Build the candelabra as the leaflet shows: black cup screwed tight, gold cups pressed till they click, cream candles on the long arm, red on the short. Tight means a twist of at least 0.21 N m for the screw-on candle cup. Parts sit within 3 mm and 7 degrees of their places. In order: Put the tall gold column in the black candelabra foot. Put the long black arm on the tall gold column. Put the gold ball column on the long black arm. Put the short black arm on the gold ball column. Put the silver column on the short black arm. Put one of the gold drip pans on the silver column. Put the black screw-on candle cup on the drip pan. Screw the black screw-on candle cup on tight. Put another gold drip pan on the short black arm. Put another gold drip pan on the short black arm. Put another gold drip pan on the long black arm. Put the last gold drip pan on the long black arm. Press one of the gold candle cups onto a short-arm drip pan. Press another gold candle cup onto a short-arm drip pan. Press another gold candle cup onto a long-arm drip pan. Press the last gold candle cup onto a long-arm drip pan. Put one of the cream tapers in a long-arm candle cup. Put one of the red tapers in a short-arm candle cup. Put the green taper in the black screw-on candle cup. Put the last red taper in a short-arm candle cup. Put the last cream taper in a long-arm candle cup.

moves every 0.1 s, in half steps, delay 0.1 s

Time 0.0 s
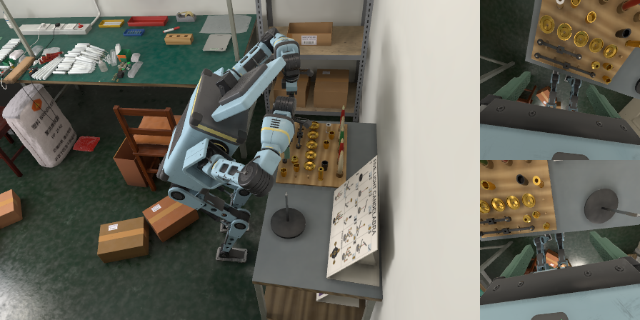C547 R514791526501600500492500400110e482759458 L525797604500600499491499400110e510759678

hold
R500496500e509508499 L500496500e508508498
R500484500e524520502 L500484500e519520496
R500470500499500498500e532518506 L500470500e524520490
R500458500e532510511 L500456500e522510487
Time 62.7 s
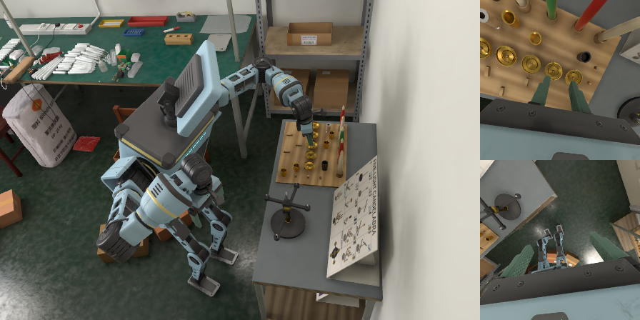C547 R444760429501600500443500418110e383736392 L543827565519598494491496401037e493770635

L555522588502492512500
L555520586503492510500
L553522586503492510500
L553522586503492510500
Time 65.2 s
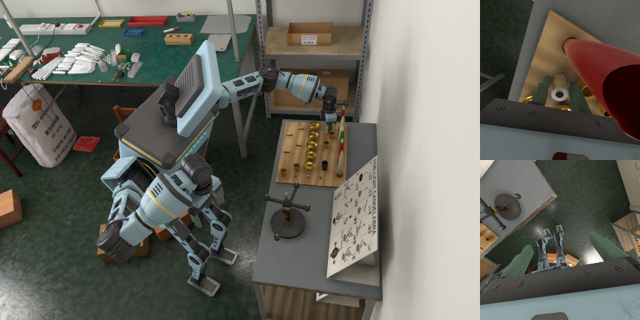C547 R444760429501600500443500418110e383736392 L572853609501600499504499400037e499778627

hold
L500500500500498500478
hold
hold
hold
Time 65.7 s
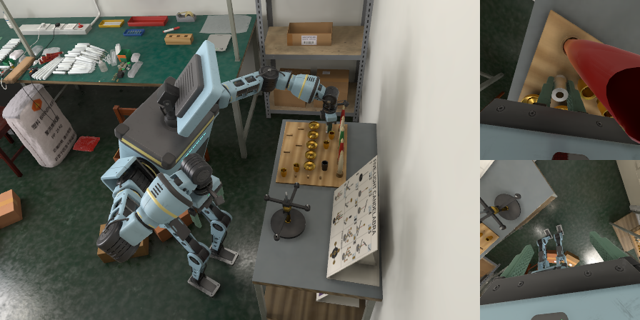C547 R444760429501600500443500418110e383736392 L572853609501600499505499400025e499778627

L500496500
L500486500
L500474500
L500460500500502500500e495478509
L499448496
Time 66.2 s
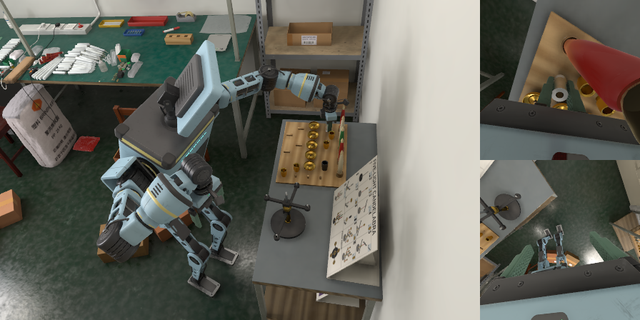C547 R445760429501600500443500418110e383736392 L572851610501600499505499400025e498777628

L492440483
L486436470500502500500
L477434448500504500500
L469436429500504502500
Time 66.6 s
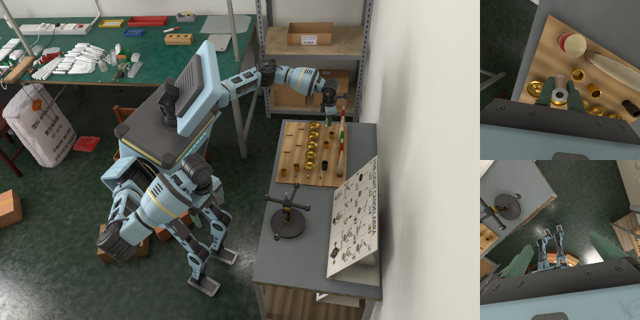C547 R445760429501600500443500418110e383736392 L571840607501600499504499400025e497772631

L463446418500504502500
L460456412500506500500
L460462410500506500500
L458466407500506502500
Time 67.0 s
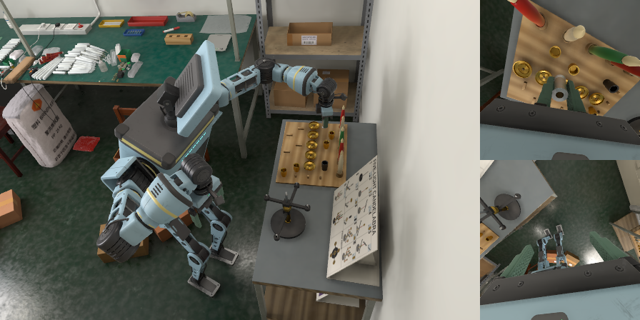C547 R444760429501600500443500418110e383736392 L562826589501600499500499400025e496769631

L456470407e517490478
L456472407498506500500
L456472407500506500500
L456472405500506502500
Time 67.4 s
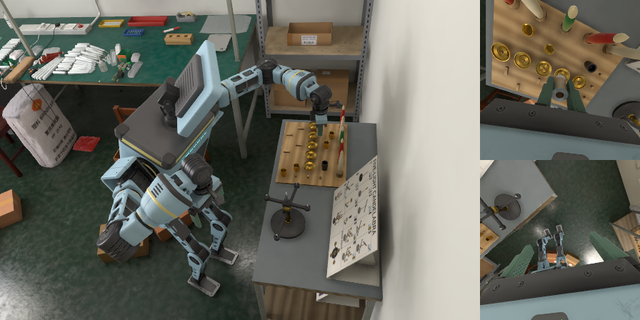C547 R445760429501600500443500418110e383736392 L553819569501600499496499400025e500768627

L456472405500506502500
L456472407500506500500
L456472407500506500500e528488445
L456472407498506500500e526484443
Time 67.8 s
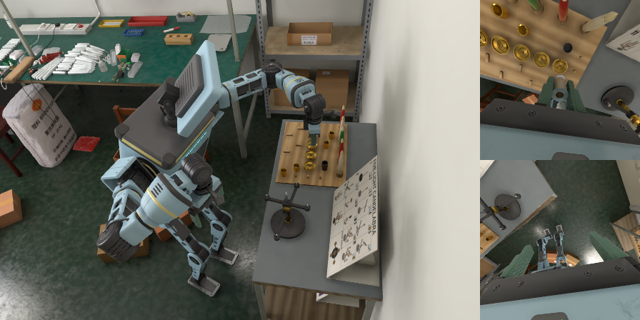C547 R445760429501600500443500418110e383736392 L543813549500600500491500400025e506767617

L458470407498506500500
L456472407500506502500
L456472407500506502500
L456472407500506500500
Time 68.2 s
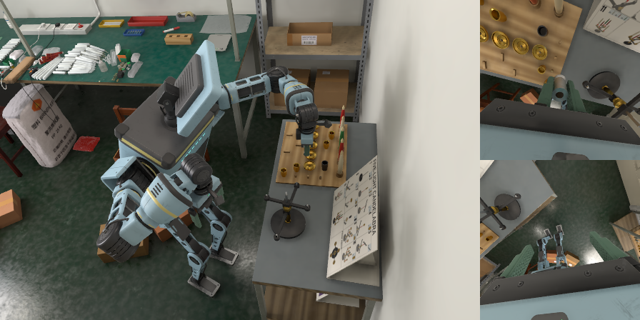C547 R444760429501600500443500418110e383736392 L533807529500600499487499401025e511764603

L456472407500506500500
L456472405500506500500
L458474405498504500500e504478412
L456474407498504500500
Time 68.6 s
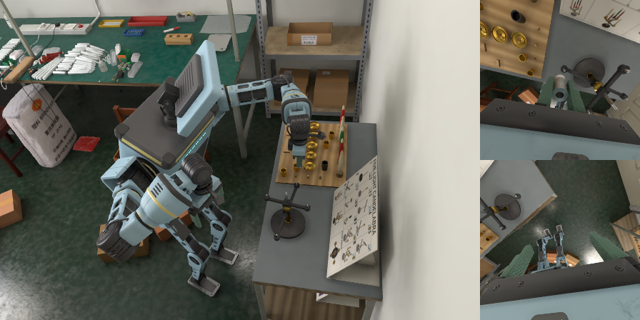C547 R444760429501600500443500418110e383736392 L524801509500600500482500402025e515762584

L456474407500504500500
L456478407500504500500
L459480414498504500500
L466484427498504500500
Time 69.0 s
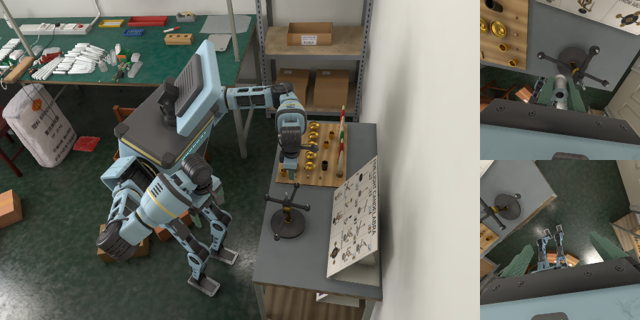C547 R444760429501600500443500418110e383736392 L514796489500600500480500402025e513757564

L477492448
L486500470
L494510487
L499518496
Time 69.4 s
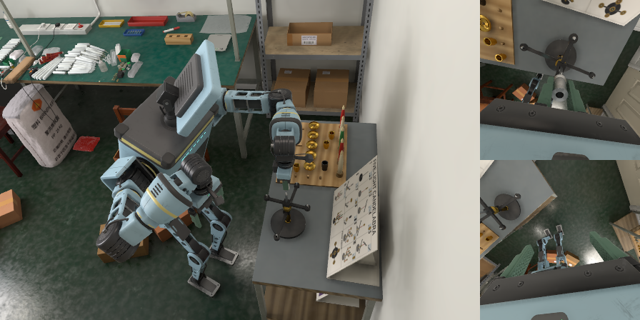C547 R444760429501600500443500418110e383736392 L508794477500600499478499402025e510756553

L500514500
hold
hold
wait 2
L502502502502500498500
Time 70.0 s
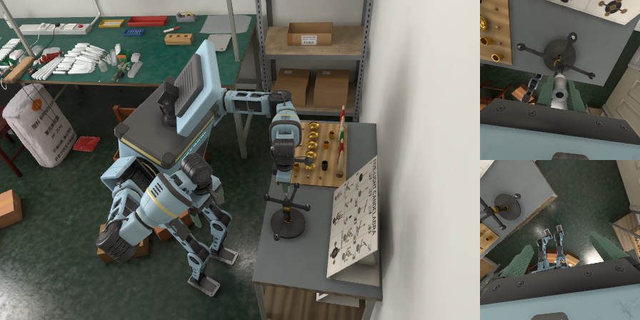C547 R444760429501600500443500418110e383736392 L508796476500600499478499402025e510757552

L502506502
L500510500
L500510500
L500510500
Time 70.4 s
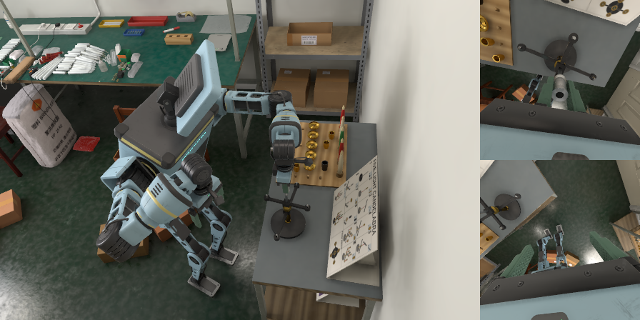C547 R444760429501600500443500418110e383736392 L508797476501600500478500402025e510757552

L500510500
L500512500
L500512500
L500512500
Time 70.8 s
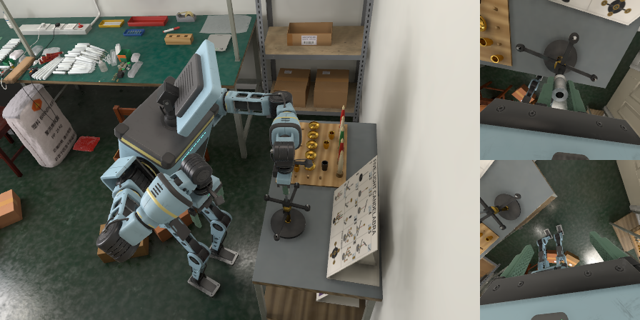C547 R444760429501600500443500418110e383736392 L508800476501600500478500402025e511759553

L500510500
L500510500
L500510500
L500512500
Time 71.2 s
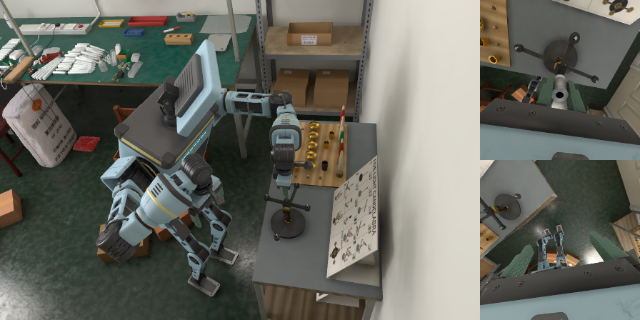C547 R444760429501600500443500418110e383736392 L508802476501600500478500402025e511760553

L500510500
L500510500
hold
hold
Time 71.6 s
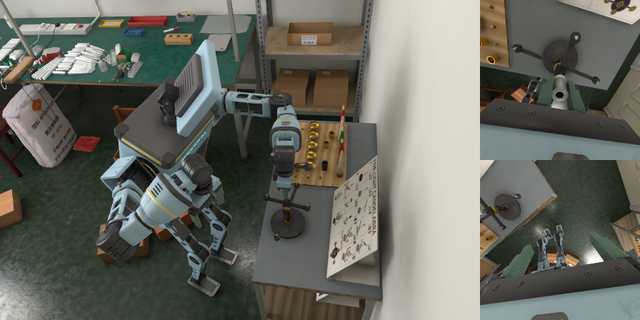C547 R444760429501600500443500418110e383736392 L508804476501600500478500402025e511761553

hold
L500512500
L500526500
L500538500
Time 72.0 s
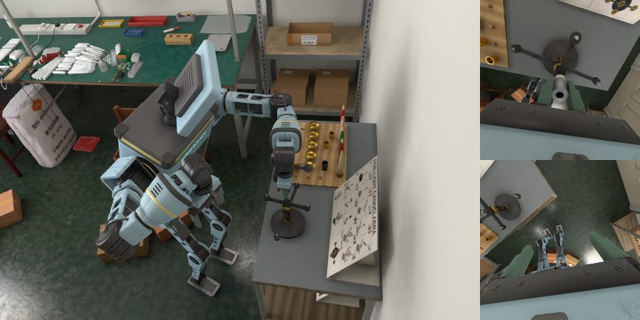C547 R444760429501600500443500418110e383736392 L508806476501600500478500402025e511762553

L500540500
L500534500
L500524500
L500510500
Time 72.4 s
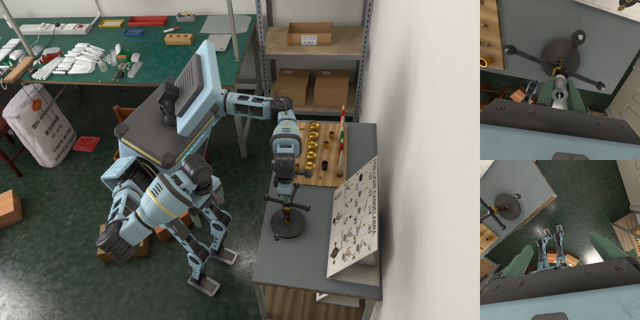C547 R445760429501600500443500418110e383736392 L509814476501600500478500402025e511766553

L500504500500500500516
hold
hold
hold
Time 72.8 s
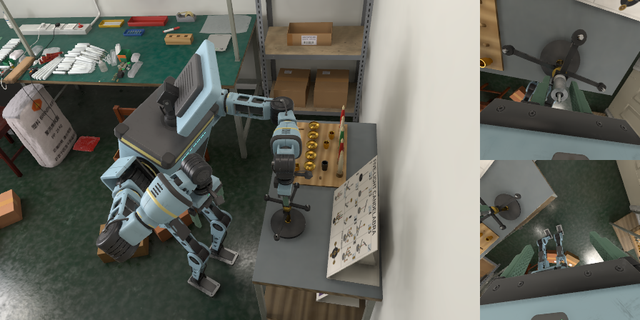C547 R444760429501600500443500418110e383736392 L509815476501600500478500402039e511767553

hold
hold
L500486500
L500470500
L500450500
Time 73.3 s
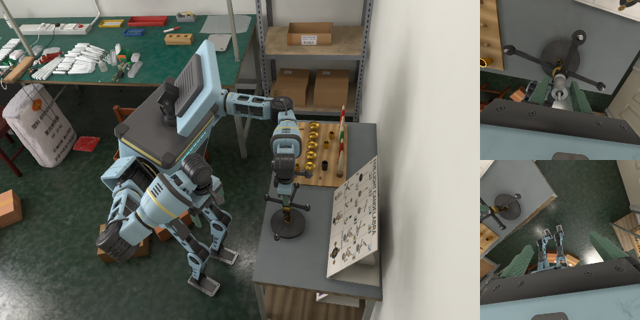C547 R445760429501600500443500418110e383736392 L509813476501600500478500402041e511766553

L500436500500498500500
L502432502500494500500
L505440509500492500500
L513460520500492500500
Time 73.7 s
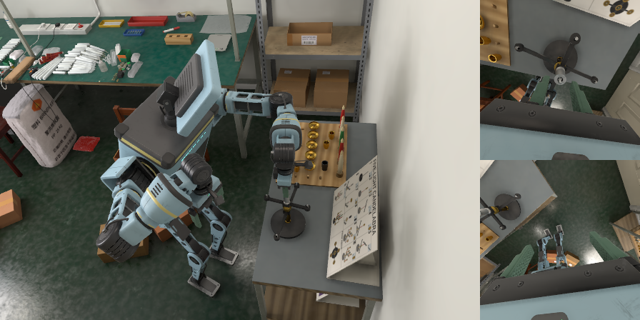C547 R444760429501600500443500418110e383736392 L509802477501600500480500402041e511760553

L520482533500492500530
L529506552500488500500
L537522570500484500500e517508571
L541534584500480500500
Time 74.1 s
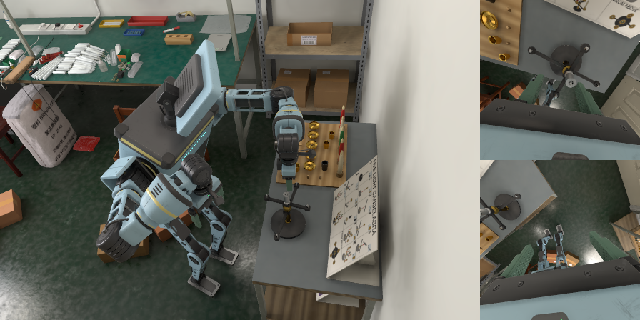C547 R444760429501600500443500418110e383736392 L514798486501600500489500401070e512758560

L540538590500480500500
L540544590500478502500
L538548588500476502500
L534552587500476500500
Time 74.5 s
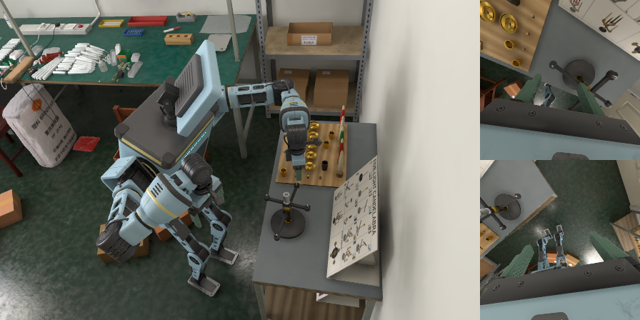C547 R444760429501600500443500418110e383736392 L522805502500600499502499400071e515762579

L535552586500476500500
L533554585500476500500
L533558585500476500500
L531560583500478500500
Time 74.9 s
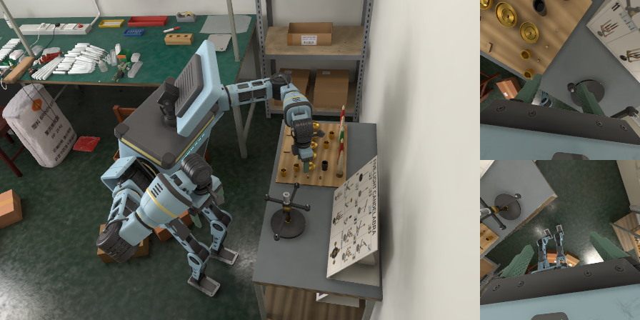C547 R444760429501600500443500418110e383736392 L530818523500600499523499403071e513768597

L531560583500478500500e477516567
L529562581500480500500e475512561
L528562578500484500500
L525558568500488500500
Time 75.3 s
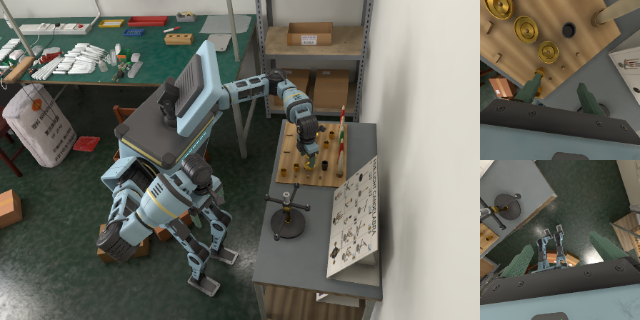C547 R444760429501600500443500418110e383736392 L537832541500600498538498407071e508772612

L519554555502492500500
L512538532
L504524513
L501512504
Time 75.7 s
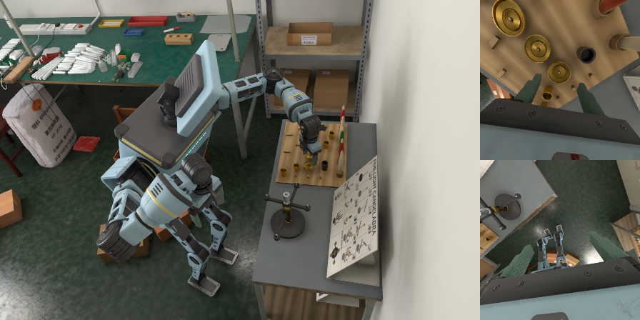C547 R445760429501600500443500418110e383736392 L540841551500600499542499409071e504775619

hold
hold
hold
L500508498
L498518498
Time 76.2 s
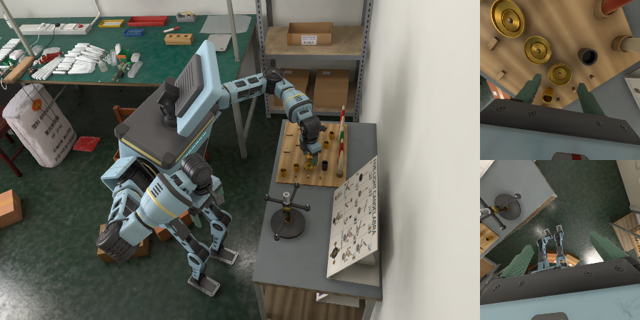C547 R444760429501600500443500418110e383736392 L541843551500600499542499409071e504776619

L498532500
L500542500500498500500
L500540500
L500532500
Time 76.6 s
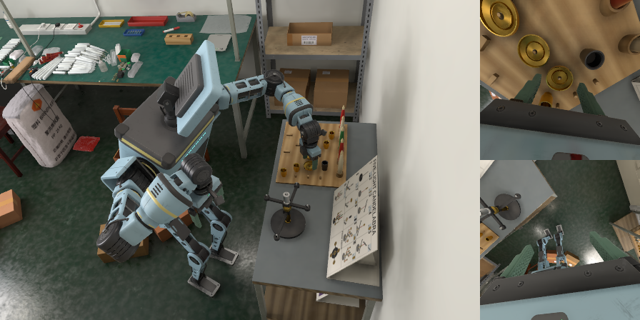C547 R444760429501600500443500418110e383736392 L540850551500600499543499410071e504778618

L500524498
L498518500
L500510500
hold
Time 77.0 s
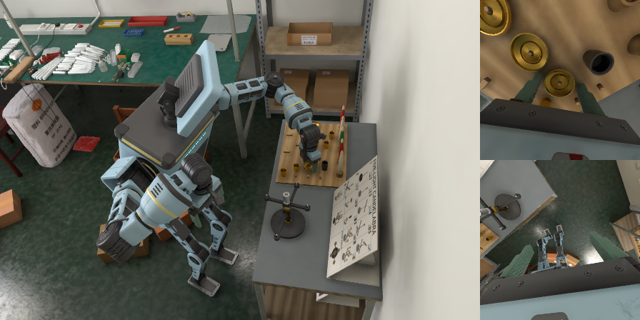C547 R444760429501600500443500418110e383736392 L540855551500600499543499410071e504780617

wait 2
L500498500500500500471
hold
L500500500
hold
